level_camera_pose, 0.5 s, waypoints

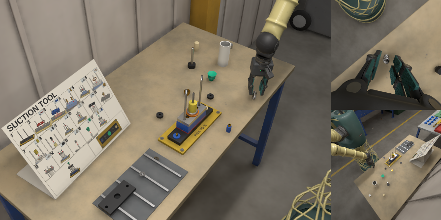R 394 1001 1175, 0 100 0, -100 0 5, 34. Base. Camera 1058, 0 69 72, 100 -1 0
R599750544500600500400500505034 B500500500

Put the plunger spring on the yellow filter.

R598758544
